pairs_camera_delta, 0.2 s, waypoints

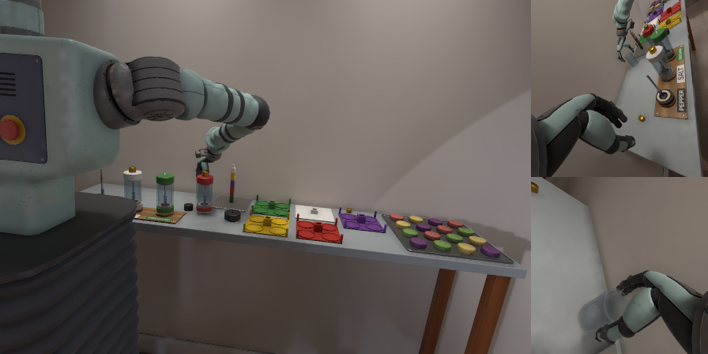R -246 12 1180, -8 97 24, -56 -24 79, 65, tips 12 0 105, 20 78 106, 6 78 105. L -685 -95 975, -7 97 24, -72 12 -68, 23, tips 13 -21 105, 20 -57 105, 5 -57 105. Base. Camera 1244, 8 -97 -24

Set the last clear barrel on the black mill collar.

R: position x=+0 y=+1 z=+0 grip=-8 thumb thumb_x=+0 thumb_y=+5 thumb_z=+0 index index_x=+0 index_y=-4 index_z=+0 middle middle_x=+0 middle_y=-5 middle_z=+0 | L: thumb thumb_x=+0 thumb_y=+0 thumb_z=+0 index index_x=+0 index_y=+0 index_z=+0 middle middle_x=+0 middle_y=+0 middle_z=+0 | base forward=+0 left=+0 turn_left=+0.0
